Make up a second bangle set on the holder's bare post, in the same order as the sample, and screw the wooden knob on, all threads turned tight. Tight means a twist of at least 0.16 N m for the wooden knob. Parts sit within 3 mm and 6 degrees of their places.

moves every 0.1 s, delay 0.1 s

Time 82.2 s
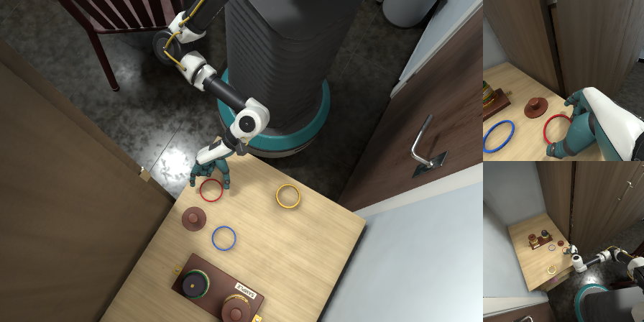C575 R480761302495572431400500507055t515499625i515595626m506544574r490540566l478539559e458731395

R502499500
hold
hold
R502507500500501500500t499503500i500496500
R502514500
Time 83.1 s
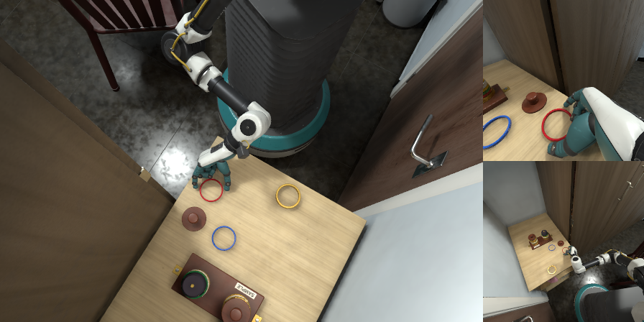C575 R481766302495572431400500508049t515503625i515590626m506544573r490540565l479539559e463735397

Rt499505500i500495500m500500497r500500497l500501498
Rt499505500m500500497l500500497
Rt499505500m500500497r500500497
Rt499505500i500495500m500500497r500500497l500500498
Rt499505500i500495500m500500497l501501498
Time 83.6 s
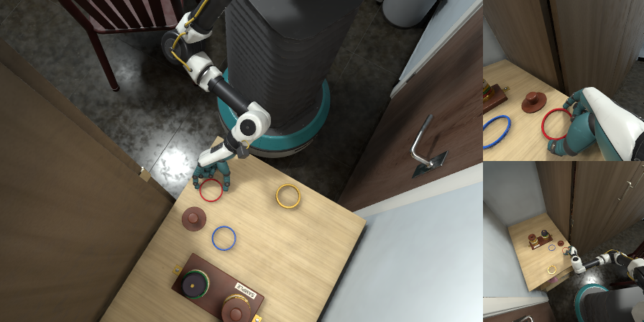C575 R481766302495572431400500508044t516506625i516587626m506544570r490540562l479539556e463735397

Rt499505500i500494500m500500497r500501498
Rt499505500l500501498
R501498501r500501499
R501494501t499505500r500501499
R500485497
R499475490
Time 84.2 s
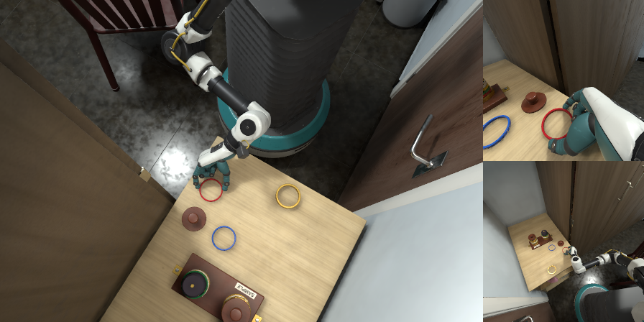C575 R481766302495572431400500508042t516508625i516585626m506544567r490541560l478540554e463735397

R498468477500499500500
R496467463501498500500
R494466451501497500500
R493467448501496500500
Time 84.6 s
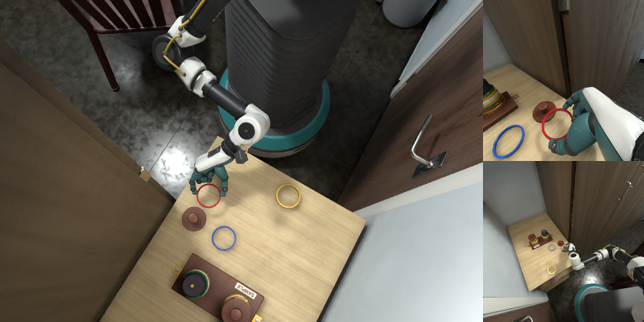C575 R480756294496572431400500507042t515508625i515585625m506544567r490542559l478540553e458728387

R493467448500496500500
R493466448500496500500
R494468448500497500500
R494469447499496500500
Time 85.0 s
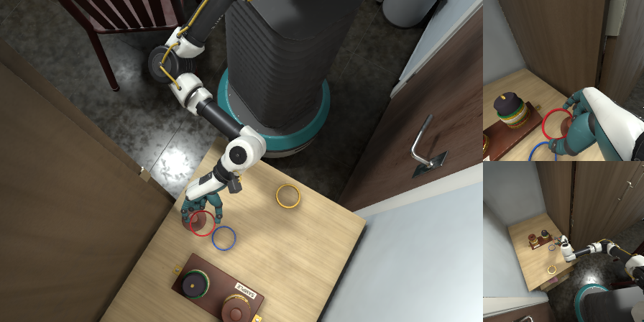C575 R477744274499573432400500502042t515508625i515585625m506544567r490542559l478540553e459720373

R494473446499496500500
R493478444499496501500
R493487447500497501500
R494498453500497501500t501505500i500495500
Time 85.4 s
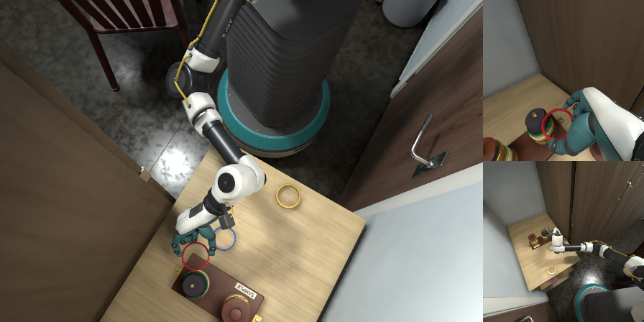C575 R474734252503573432400501497042t515508625i515585625m506544567r490542559l478540553e473721360

R497507467
R499512483
R501510496
R501505501499500500500
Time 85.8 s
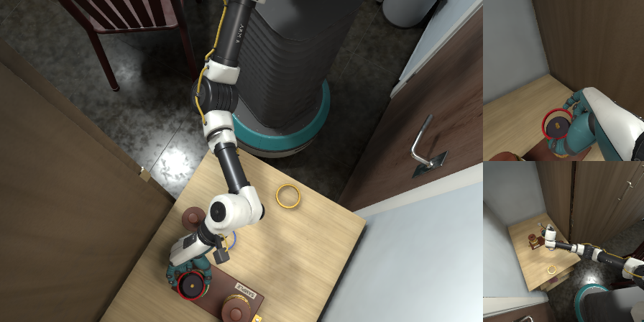C575 R472735238504573432400500494042t516508625i515585625m506544567r490542559l478540553e487719351

hold
hold
hold
R500498502
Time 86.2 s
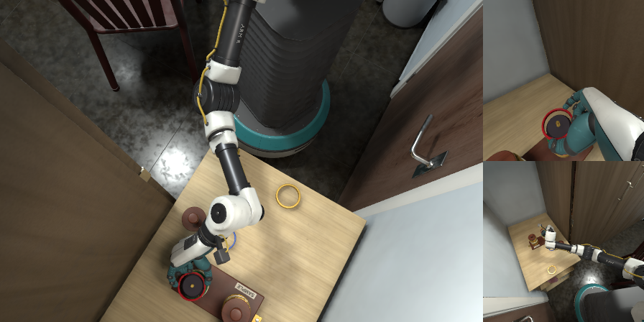C575 R472737238504573432400500494042t516508625i515585625m506544567r490542559l478540553e487720351

hold
R500499502
R501500503
R502502503
R501504503
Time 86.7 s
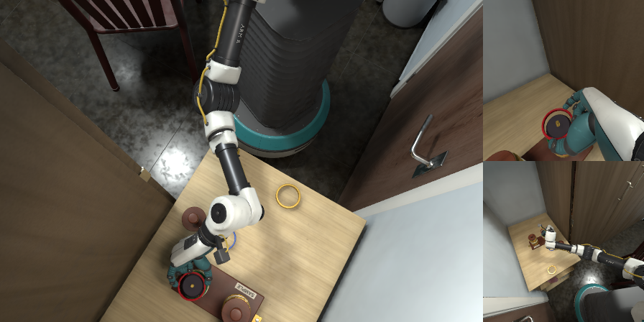C575 R472737238504573432400500494042t516508625i515585625m506544567r490542559l478540553e487720351

R501509502
R500515501
R500516501
R500513502
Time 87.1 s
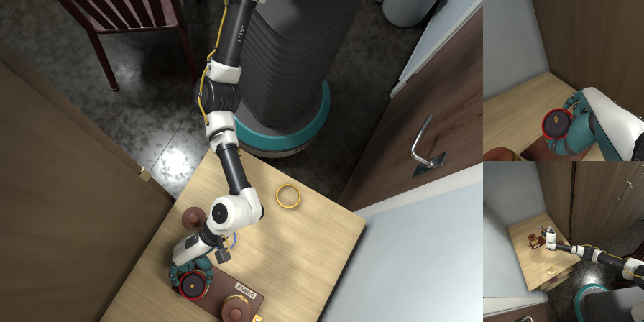C575 R472741238504573432400500494042t516508625i515585625m506544567r490542559l478540553e488721352

R501507502
hold
hold
hold
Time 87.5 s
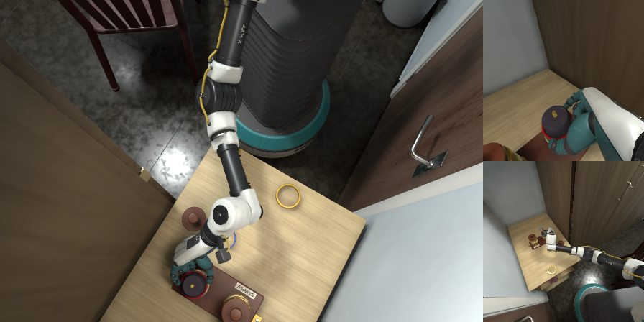C575 R472746238504573432400500494042t516508625i515585625m506544567r490542559l478540553e489722352

hold
hold
R499497503
hold
hold
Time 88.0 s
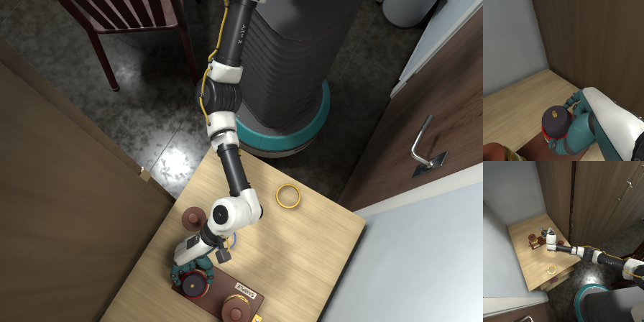C575 R472745238504573432400500494042t516508625i515585625m506544567r490542559l478540553e489722353

hold
Rt500504500i500496500
Rt500501500i500499500
Rt500499500i500501500
Rt500497500i500503500
Rt500495500i500505500
Rt499490500i500511500m500500503r500500502l500499502
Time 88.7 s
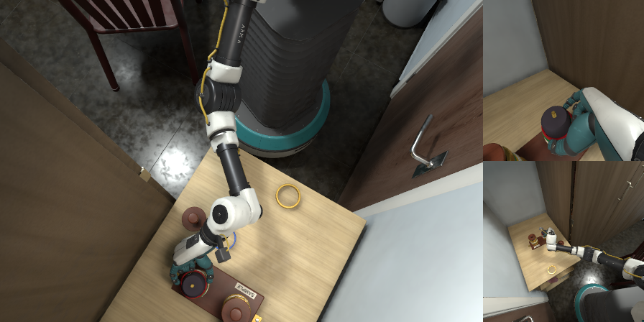C575 R472745238504573432400500494044t516506625i515586625m506544567r490542559l478540553e488722353

Rt499492500i500509500m500500505l500499504
Rm500500506
R500497503r500500502l501500504
R501494511l501500502
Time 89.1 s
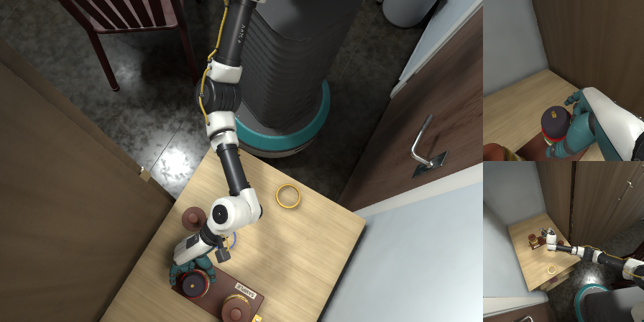C575 R472745238504573432400500494059t515497625i515597625m506544572r490542561l478539557e488722353

R503491521500499500500m500500501r500500502
R514493532499495500500m500500501r500500502l500500501
R525498538499490500500
R537504542500485500500r500500502
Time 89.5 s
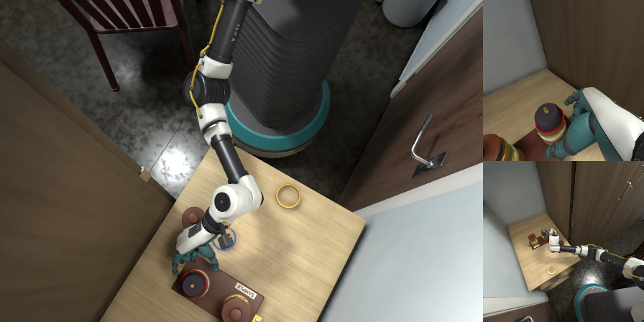C575 R475744246507572431400500491059t515497625i515597625m506544574r490542564l479539559e481724358

R543507541500483500500r500499501
R547509540500482500500r500499501
R548510540500482499500r500499501
R547510539500482499500
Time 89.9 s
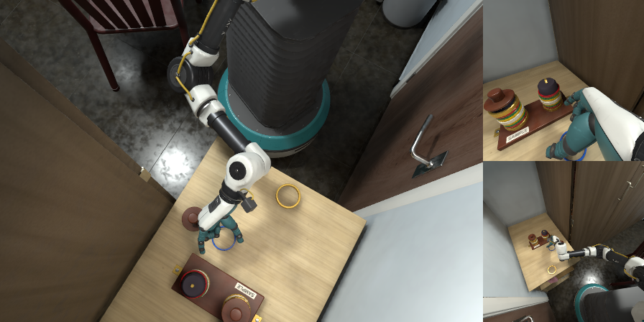C575 R492747262521572434405499470059t515497625i515597625m506544574r490541565l479539560e470728370

R547510539500482499500
R547510539500482500500
R547510539500482500500
R547510539500482500500
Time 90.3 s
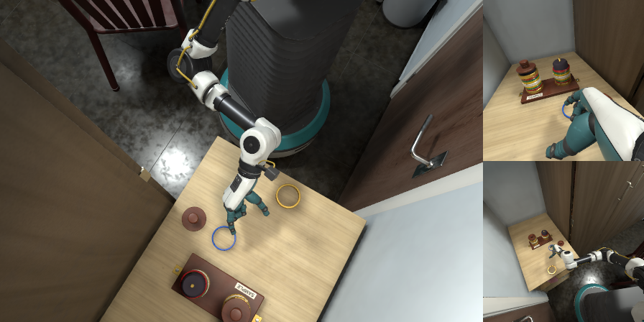C575 R510751277536572440414500449059t515497625i515597625m506544574r490540566l479539560e468733381

R547510538500482499500
R544510536500483500500
R538510531500485500500
R528512523500490500500
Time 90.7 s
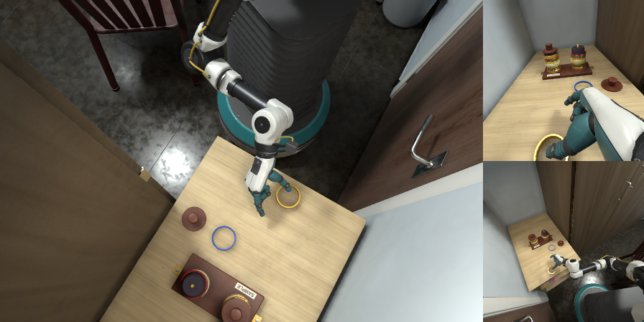C575 R527755291548572450428500431059t515497625i515597625m506544574r490540566l479539560e476742394

R518513514500495499500
R509510507
hold
R501500501
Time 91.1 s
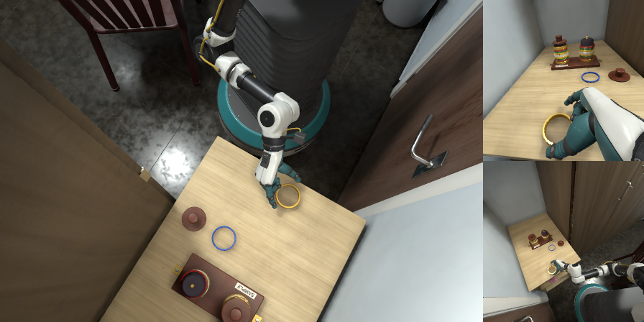C575 R534760296552572453433500426059t515497625i515597625m506544574r490540566l479539560e483747402

hold
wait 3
R501499499
R501500499
hold
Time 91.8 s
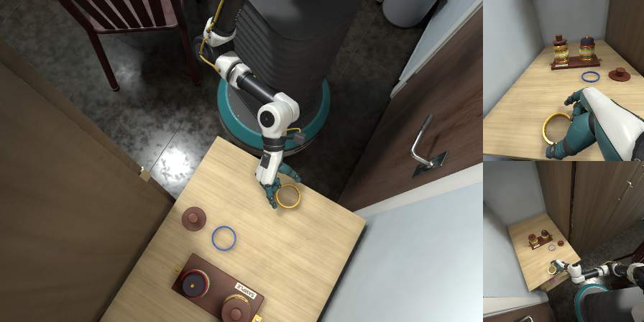C575 R534760296552572453433500426059t515497625i515597625m506544574r490540566l479539560e483747402

hold
hold
R501505501t500504500i500495500
R501512502500500501500
R501514502i500497500
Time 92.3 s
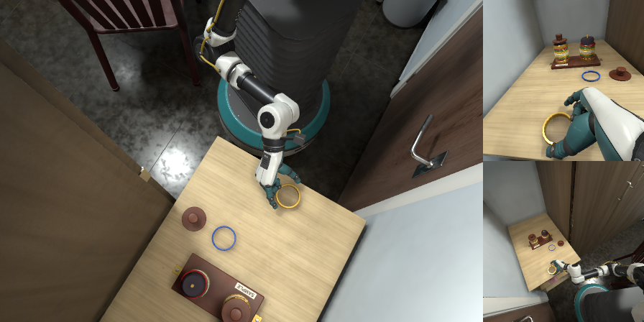C575 R534762296551572453432500426055t515499625i515594626m506544574r490540566l479539560e484748402

R501510501t500503500i500497500
Rt500499500i500501500
Rt500503500i500496500m500500499r500500499l500500499
Rt500499500i500501500m500500501r499500500l500499500
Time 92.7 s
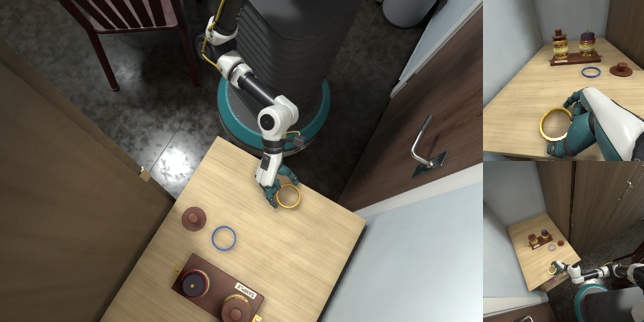C575 R534766296551572453433500426051t515502625i515591626m506544574r490540566l479539560e485748404

hold
Rm500500501r500500501l500500501
Rt500510500i500489500
Ri500489500
Rt500509500i500491500
Rt500499500i500499500m500500499r500500499l501500499
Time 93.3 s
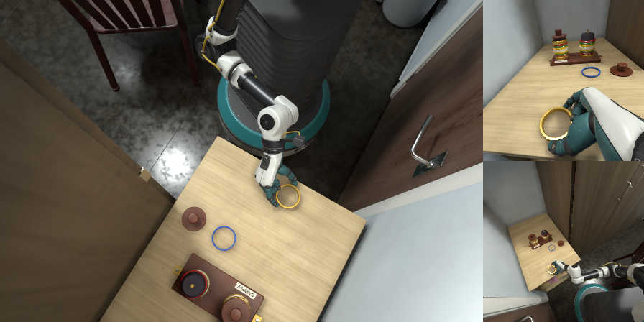C575 R534766296551572453433500426044t515506625i515586626m506544575r490540566l478539560e485748404

Rt500503500i500496500m500500497r500500497l501500497
Ri501496500
R501499501t500505500i501495500m500500497r500500497l501500497
Rt500505500m500500497r500500497l500500497
R501497501t500506500m500500497r500500497
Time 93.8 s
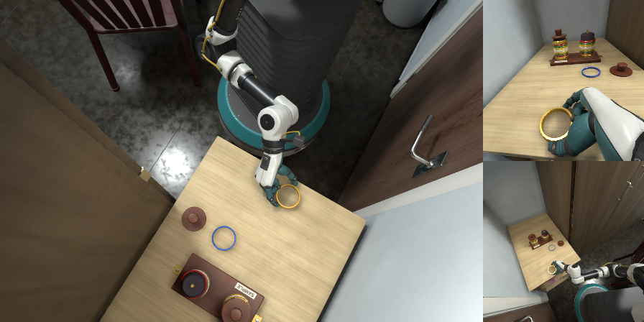C575 R534766296551572453433500426045t515505625i515586626m506544571r490540563l479539557e485748404

R501493500i500495500m500500497l500501498
R498485498m500500497r500501498
R494476494500502500500
R485471486500505500500
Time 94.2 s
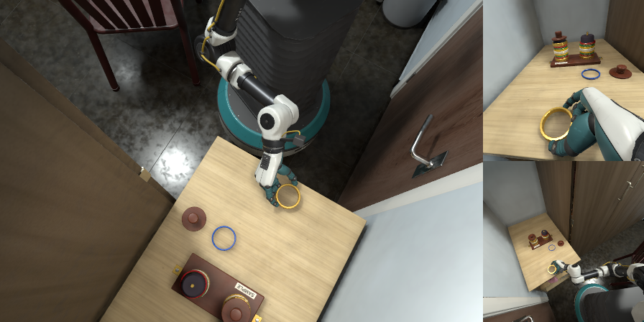C575 R533762295551572453432500426045t515505625i515586626m506544567r490541560l479540554e484748403

R474471475500510500500
R466473467500513500500
R462475464500515500500
R462475464500515500500
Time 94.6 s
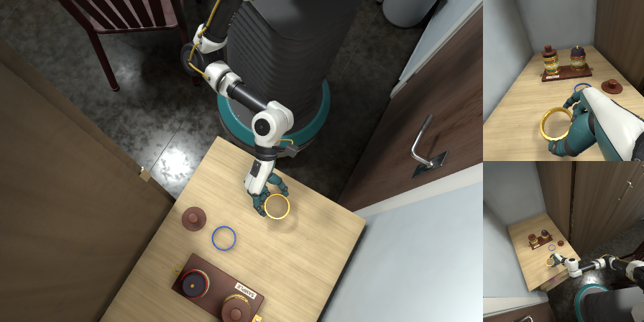C575 R523752285545572447423500436044t515505625i515586626m506544567r490541559l479540554e476742391

R463474465499515501500t501505500r499501499
R463474465499515501500
R463474465500515500500
R463475465500515500500
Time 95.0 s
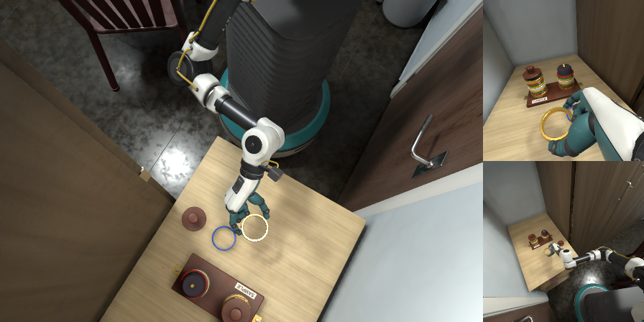C575 R507743271533572439412500452045t515505624i515586626m506544567r490542559l479540554e469732378

R463475465500515500500
R462477464500515501500
R462479463500515501500
R461483462499515501500
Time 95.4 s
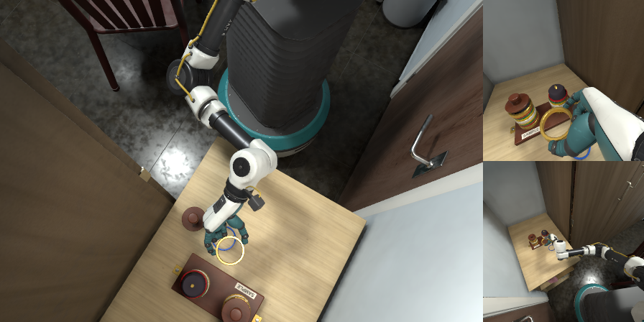C575 R492735257521572434405500470045t515505624i515586626m506544567r490542559l479540554e470725366

R461488462499515500500
R463495465500513500500
R469502470500511500500
R478508479499508501500
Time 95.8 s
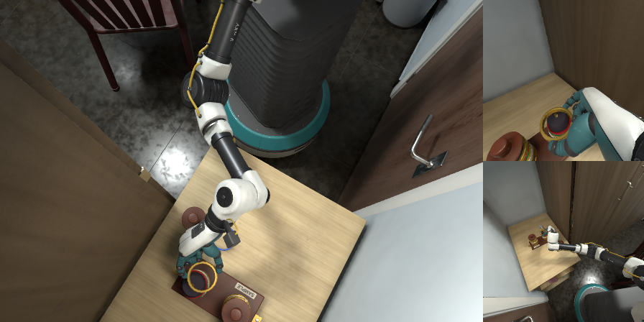C575 R478731244510572431401501486045t515505624i515586626m506544567r490542559l479540554e480721355

R489511490
R497510498
hold
hold
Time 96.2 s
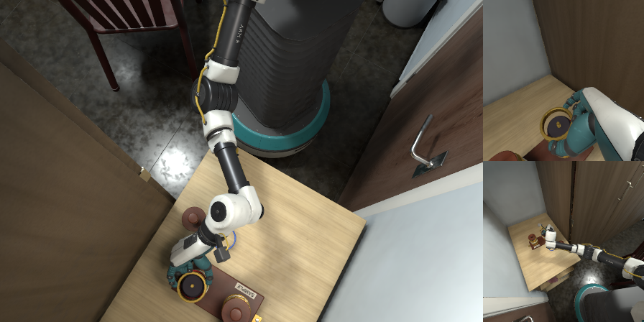C575 R472736238505572431400500493045t515505624i515586626m506544567r490542559l479540554e486720351

R501499501500500500500
hold
R500498501
hold
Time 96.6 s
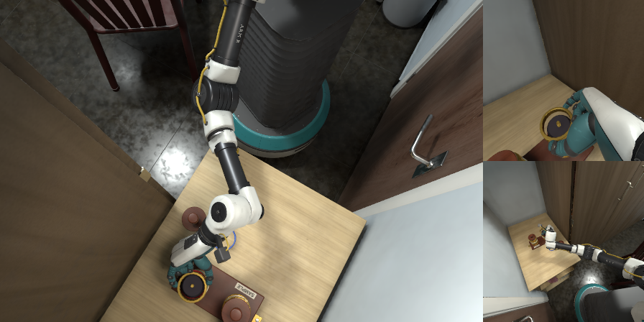C575 R472736237505572431400500493045t515505624i515586626m506544567r490542559l479540554e487720351

R500499503
R500502504
R500506504
R500510502
R501512502t502505500
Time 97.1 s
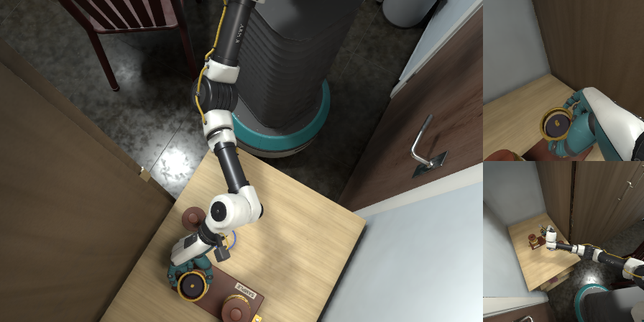C575 R472738238505572431400500493045t515505624i515586626m506544567r490542559l479540554e486721352

R501513502
R500508502
hold
hold
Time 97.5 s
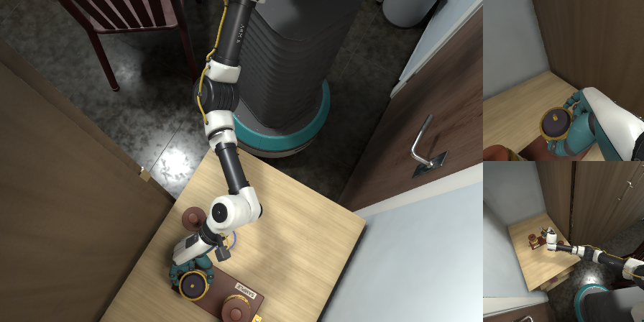C575 R472743238505572431400500493045t516505624i515586626m506544567r490542559l479540554e487722353

hold
hold
Rt499505500
R500496502
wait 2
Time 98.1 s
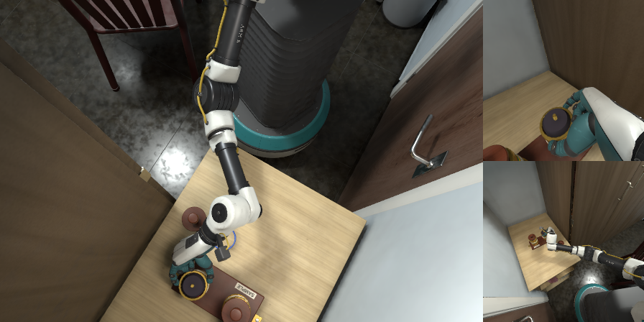C575 R472743238505572431400500493045t515505624i515586626m506544567r490542559l479540554e487722353

hold
Rt500504500i500496500
R500498502t500501500i500499500
Rt500499500i500501500
Rt500497500i500503500
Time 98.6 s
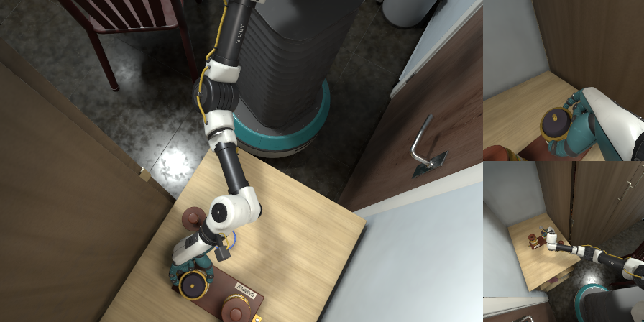C575 R472743238505572431400500493045t515505624i515586626m506544567r490542559l479540554e487722353

Rt500495500i500505500
Rt500494500i500507500m500500503r500499503l500500502
Rt500496500m500500505r500499505l500499504
Rm500500506
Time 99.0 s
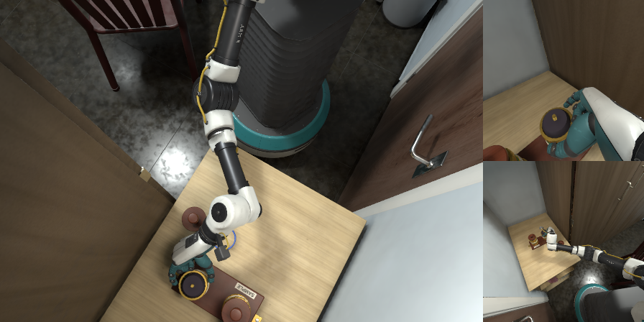C575 R472743238505572431400500493053t515500624i515592626m506544567r490541560l478540554e487722353

R500497503r500500504l501499503
R501493510m500500503
R503489518
R513484526l500500501
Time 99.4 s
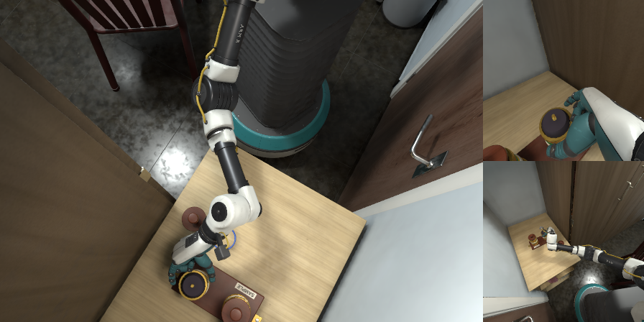C575 R472742239505572431400500493056t515498624i515594626m506544573r490541565l479539559e485722354

R525483531
R537492531
R543506528
R546518525499500500500
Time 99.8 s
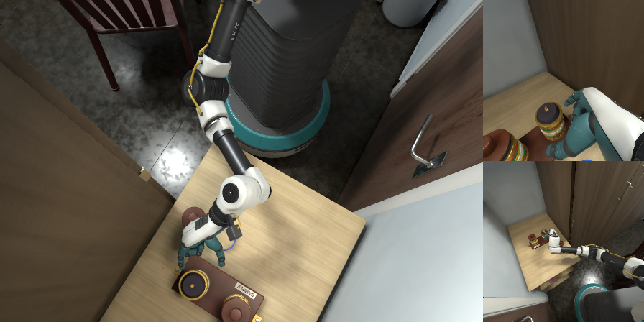C575 R480737250505572430400500493056t515498624i515594626m506543574r490541566l478539560e480725359

R546524524
R543527524
R540526523
R534522520
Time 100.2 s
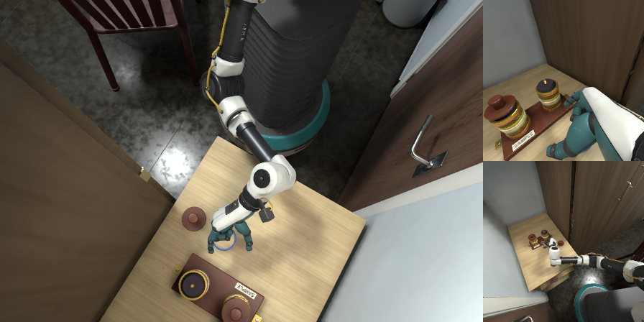C575 R497746259504571430400500493056t515498624i515594626m506543574r490541566l478539560e492736366

R526516515
R515509509
hold
hold
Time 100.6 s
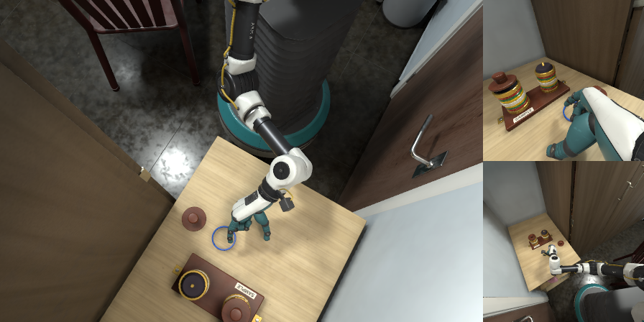C575 R507754264504571430400500493056t515498624i515594626m506543574r490541566l478539560e501741371

hold
hold
B501499499
B506493489
B515483472
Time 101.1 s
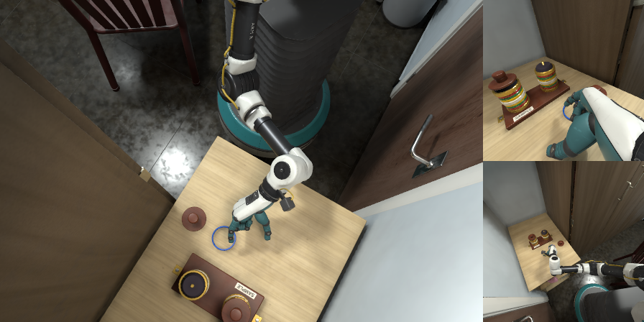C575 R507754264504571430400500493056t515498624i515594626m506543574r490541566l478539560e501741371

B524472455
B530465445
R499502496500500499500 B530465445
B525471453
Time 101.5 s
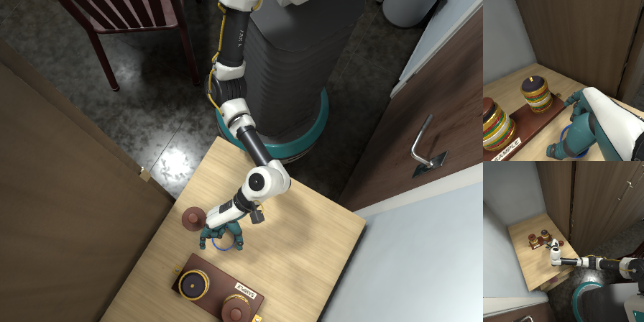C575 R484754257497571430400500504056t515498624i515594626m506543574r490541566l478539560e490741364

B515482470
hold
R504493507499500501500
hold
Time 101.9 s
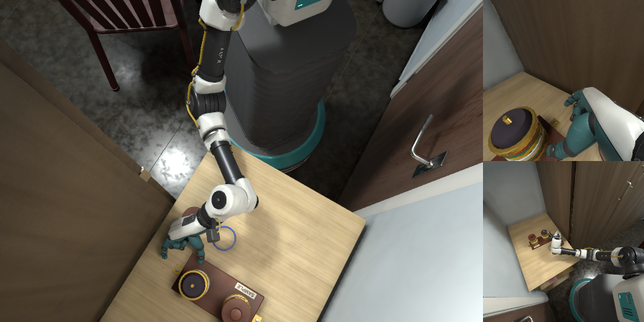C575 R464754252491571430401501514056t515498624i515594626m506543574r490541566l478539560e479742360

hold
hold
hold
hold
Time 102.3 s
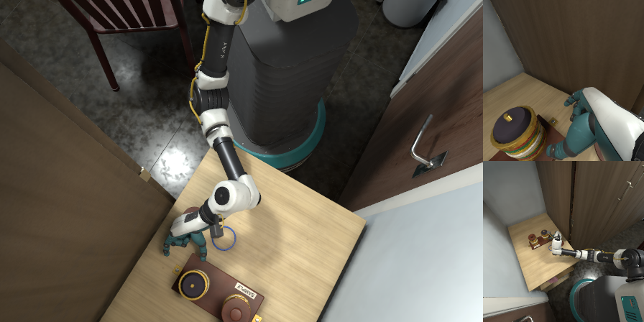C575 R465754253490571430401500514056t515498624i515594626m506543574r490541566l478539560e480741359

hold
hold
hold
hold
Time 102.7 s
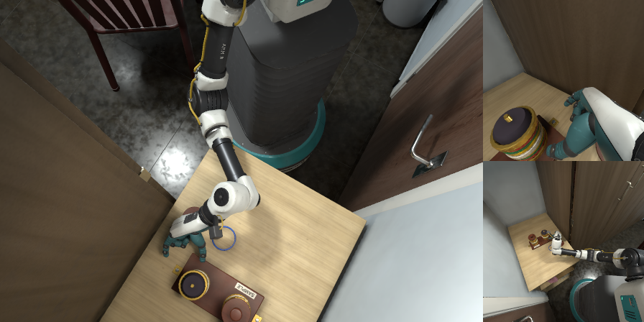C575 R465754253490571430401500514056t515498624i515594626m506543574r490541566l478539560e480741359

R502498510t500511500i500490500
R503498521500499500500t500504500i500497500m500500499
R505498537501499500500t500506500i500495500m500500497r500500498l501501498
R506498545501498500500t500504500i500496500m499500500r500500501l501500500
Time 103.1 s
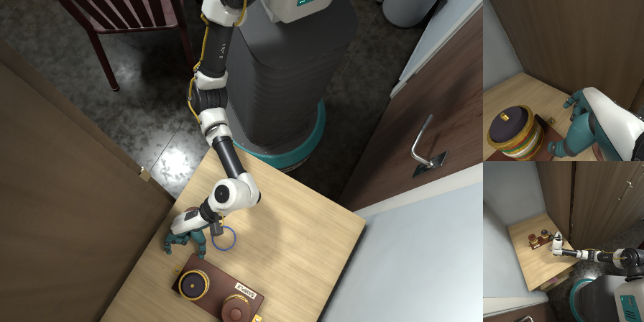C575 R465754256491571430401500513046t515505624i515588626m506544574r490541566l478539560e479742362

R507498549501498500500i500496500m500500501
R507500547501498500500t500504500i500496500l500500501
R506505536r500499500
R504509523t500505500i501495500m500500497r500500497l500500498
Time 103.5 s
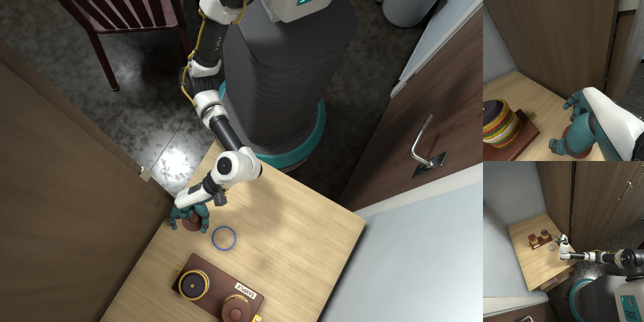C575 R468754274492571430401500511041t515509624i515585626m506543574r490541566l479539560e473746376

R503507510t500501500i500499500m500500501r500500499l500500499
Rt500505500i500495500m500500499r500500498l500500499
R501499501t500499500i500502500m500500502r500500502l500500501
hold
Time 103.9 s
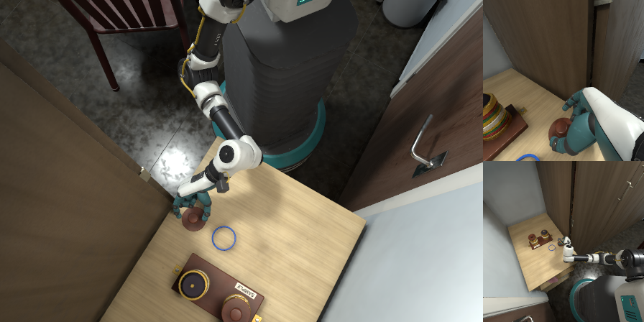C575 R469757279493572431401500510036t515512624i515581626m506543574r490540565l478539558e472747381

hold
hold
hold
R501499499
hold
